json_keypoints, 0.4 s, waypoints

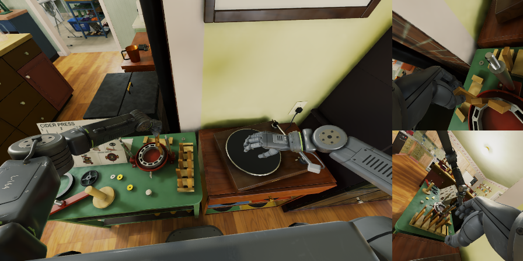R 360 -240 341, 14 37 -92, 34 86 39, 49, tips 12 8 104, 17 69 105, 3 70 105, -11 70 102, -23 72 92. L 616 157 168, -4 17 -99, -86 49 12, 5, tips 13 -29 104, 20 -47 106, 6 -47 106, -9 -35 47, -18 -35 43. Base. Head -6 52. Camera 129 -9 789, 62 -6 -78, -10 -99 0
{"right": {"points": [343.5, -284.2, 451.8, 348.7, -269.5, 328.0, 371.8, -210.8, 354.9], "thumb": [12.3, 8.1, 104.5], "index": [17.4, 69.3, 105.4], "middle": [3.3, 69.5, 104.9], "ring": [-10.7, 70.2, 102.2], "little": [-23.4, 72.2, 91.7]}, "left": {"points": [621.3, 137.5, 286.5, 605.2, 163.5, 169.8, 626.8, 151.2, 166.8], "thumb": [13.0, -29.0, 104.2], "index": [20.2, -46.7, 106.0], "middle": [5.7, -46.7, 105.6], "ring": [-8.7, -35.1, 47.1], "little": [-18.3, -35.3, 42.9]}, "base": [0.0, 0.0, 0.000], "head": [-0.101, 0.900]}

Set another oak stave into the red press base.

{"right": {"points": [343.1, -283.3, 452.1, 348.4, -268.7, 328.3, 371.4, -210.1, 355.1], "thumb": [12.5, 8.5, 104.4], "index": [17.3, 68.8, 105.4], "ring": [-10.7, 70.3, 102.2], "little": [-23.5, 72.3, 91.7]}, "left": {"points": [597.2, 173.9, 287.3, 594.9, 180.6, 167.1, 612.3, 170.6, 167.9], "thumb": [14.6, -41.0, 100.2], "index": [18.7, -39.7, 103.6], "middle": [5.0, -39.9, 102.3], "ring": [-8.9, -35.3, 46.9], "little": [-17.8, -34.5, 43.4]}}
